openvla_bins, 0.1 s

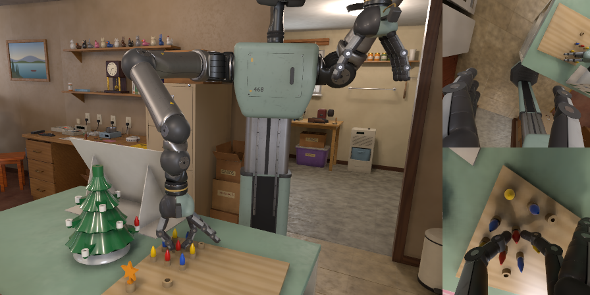R -117 261 845, 0 98 20, 98 -5 21, 14, tips 0 -17 144, 23 101 130, 0 15 146, -23 103 129. L 353 -176 743, -2 98 20, -100 -4 9, 126, tips 0 76 145, 23 -74 147, 0 -74 147, -23 -74 147. Base. Camera 471, 2 -98 -20

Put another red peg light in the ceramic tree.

128 128 128 128 128 128 0 128 129 128 128 128 128 128 128 128 128 128 128 128 128 128 128 128 128 255 128 128 128 128 128 128 128 128 128 128 128 128 128 128 128
